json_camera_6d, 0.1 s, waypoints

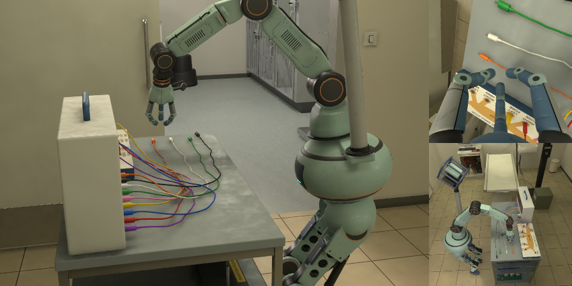R -191 -81 1965, -7 81 58, 7 58 -81, 23, tips 0 -19 147, 17 10 147, -17 10 146. Base. Camera 621, -1 -95 -30
{"arm": {"position": [-0.191, -0.081, 1.965], "rotation": [0.995, 0.019, 0.101, 0.071, 0.583, -0.809], "gripper": 0.023, "thumb": [0.000, -0.019, 0.147], "index": [0.017, 0.010, 0.147], "middle": [-0.017, 0.010, 0.146]}, "base": [0.000, 0.000, 0.000]}

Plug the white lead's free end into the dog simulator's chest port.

{"arm": {"position": [-0.179, -0.077, 1.974], "rotation": [0.993, -0.004, 0.119, 0.093, 0.655, -0.750], "gripper": 0.024, "thumb": [0.000, -0.019, 0.147], "index": [0.017, 0.010, 0.147], "middle": [-0.017, 0.010, 0.146]}, "base": [0.000, 0.000, 0.000]}
